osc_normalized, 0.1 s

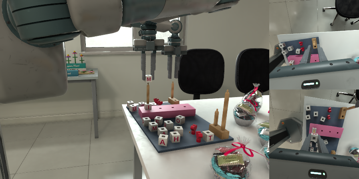R 512 78 981, 0 -1 -100, 94 -35 0, 28. L 740 167 948, 0 0 -100, 97 -26 0, 27. Base. Camera 20 -628 1151, 49 83 -26, 86 -51 0

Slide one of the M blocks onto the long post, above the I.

[0.001, -0.002, -0.055, 0.000, 0.000, 0.000, 0.99, 0.000, 0.000, 0.000, 0.000, 0.000, 0.000, 0.58, 0.000, 0.000, 0.000]
